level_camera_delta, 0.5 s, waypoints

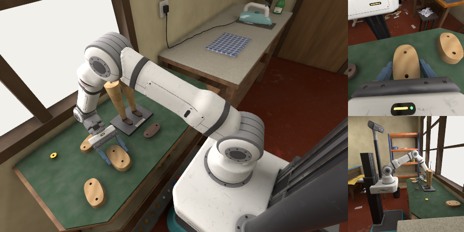R -256 645 352, 56 61 -56, -71 0 -71, 72. Base. Camera 1443, -2 75 66, 100 2 0

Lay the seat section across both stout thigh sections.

R528304512500507500492
